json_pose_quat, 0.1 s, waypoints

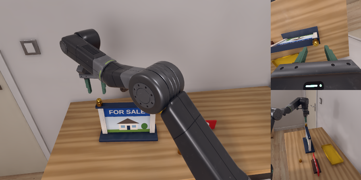R 585 456 283, 0 0 -100, 16 99 0, 55. Camera -43 293 682, 84 -1 -54, -3 -100 -3
{"arm": {"position": [0.585, 0.456, 0.283], "rotation": [0.001, -0.078, -0.997, -0.001], "gripper": 0.055}}

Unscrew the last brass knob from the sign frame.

{"arm": {"position": [0.586, 0.456, 0.255], "rotation": [-0.001, -0.187, -0.982, -0.001]}}
